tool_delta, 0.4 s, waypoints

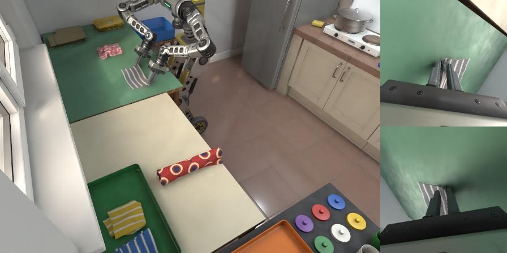R -358 896 1465, -51 81 -30, 70 59 40, 15. L -247 896 1274, -51 81 -29, -70 -59 -40, 15. Base. Camera 919, 0 72 70, 100 0 0

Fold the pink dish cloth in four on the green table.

R500509476 L500492476 B500500500
